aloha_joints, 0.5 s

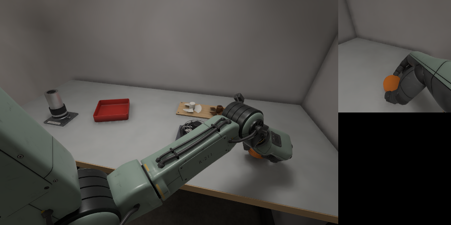R joints 5 10 96 -7 -60 52, 701 -39 906, 36 34 -87, 69 -72 0, 34, tips 20 16 148, 20 87 150, 8 52 78, -13 50 70. Torso joints 722. Base. Camera 213 -198 1312, 49 68 -54, 82 -58 1
[0.090, 0.166, 1.674, -0.114, -1.042, 0.910, 0.30, 0.020, 0.016, 0.148, 0.020, 0.087, 0.150, 0.008, 0.052, 0.078, -0.013, 0.050, 0.070, 0.722, 0.000, 0.000, 0.000]

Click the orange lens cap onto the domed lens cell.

[0.005, 0.082, 1.988, -0.034, -1.267, 0.800, 0.17, 0.021, 0.046, 0.143, 0.023, 0.059, 0.143, 0.008, 0.053, 0.076, -0.013, 0.052, 0.068, 0.722, 0.000, 0.000, 0.000]
